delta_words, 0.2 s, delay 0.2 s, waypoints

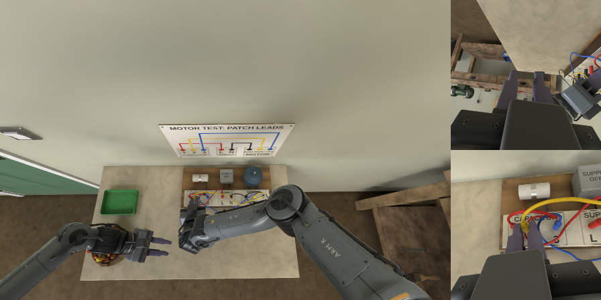R -128 887 119, -9 70 70, 99 0 13, 11. L -214 819 -54, 70 70 -14, 20 -1 98, 26. Base. Head 0 69. Camera 1806, 0 93 36, 100 0 0

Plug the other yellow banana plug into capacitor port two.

R right 10 down 8 away 7 tipaway 0 close 11 L down 1 away 1 tipaway 0 B500500500 E500500
